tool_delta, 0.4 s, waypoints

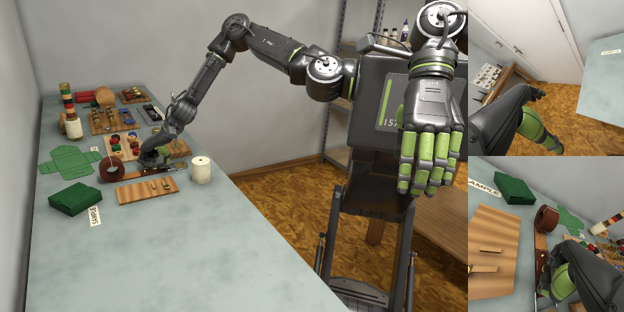R -252 533 952, 1 100 0, -100 1 5, 6, tips 17 31 106, 18 62 108, 6 43 74, -10 40 66, -21 39 60. L 269 251 459, 0 100 0, 32 0 95, 96, tips 15 12 123, 21 -106 124, 4 -106 125, -13 -107 122, -28 -104 102. Base. Camera 1400, 0 45 89, 100 -1 0

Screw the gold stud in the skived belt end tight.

R500501506500500500494t501504498i501494497m500500498r500500498l500500498 L500500500 B500500500
